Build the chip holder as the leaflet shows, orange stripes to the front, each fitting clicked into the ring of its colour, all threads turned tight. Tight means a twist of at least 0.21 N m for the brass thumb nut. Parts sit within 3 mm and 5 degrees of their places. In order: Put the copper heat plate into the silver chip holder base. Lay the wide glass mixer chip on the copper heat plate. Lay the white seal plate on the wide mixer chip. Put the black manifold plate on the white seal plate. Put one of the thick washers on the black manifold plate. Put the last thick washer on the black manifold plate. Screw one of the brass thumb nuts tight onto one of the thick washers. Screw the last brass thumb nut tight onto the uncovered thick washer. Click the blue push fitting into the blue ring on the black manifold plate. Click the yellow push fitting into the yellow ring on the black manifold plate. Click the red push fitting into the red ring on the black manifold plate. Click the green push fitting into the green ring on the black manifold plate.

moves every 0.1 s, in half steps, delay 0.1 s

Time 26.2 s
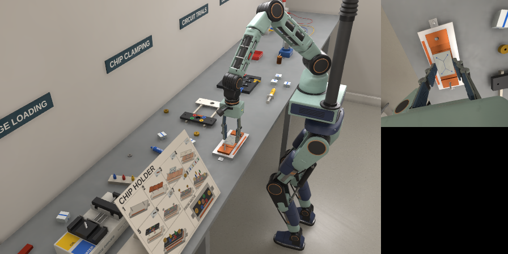C533 R538733600500600499412500547049e582606651

R500510500
R500508500
R500506500
hold
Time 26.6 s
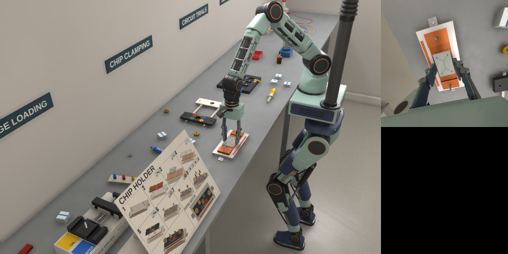C533 R538735600500600499412500547049e581607651

hold
R500500500500500500513
hold
hold
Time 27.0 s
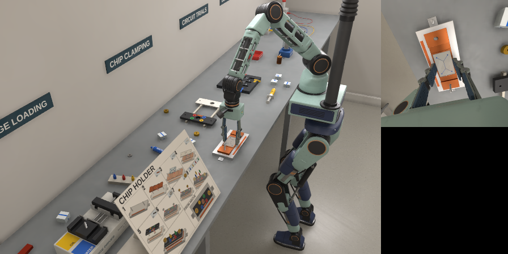C533 R538735600500600499412500547054e581607650

hold
hold
hold
R500468502500502500500
R499438510500506500512
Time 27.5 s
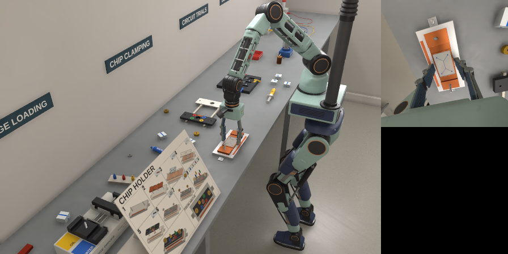C533 R538734600500600499412500547062e581607651

R494428532500514500500
R488438557500526500500
R485462573500532500500
R486488579500536498500
